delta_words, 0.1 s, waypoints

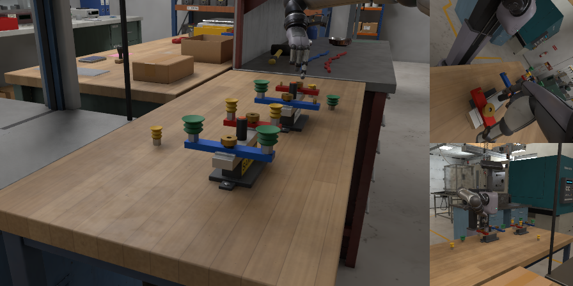R 230 202 1040, 0 100 0, -5 0 -100, 59, tips 12 -10 103, 13 88 104, 5 36 62, -8 34 55. Base. Camera 1204, 1 37 93, 100 -2 0

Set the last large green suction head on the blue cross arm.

R left 1 up 3 near 1 tipnear 1 ccw 33 close 1t500500500i500501500m500500500r500500500 B500500500
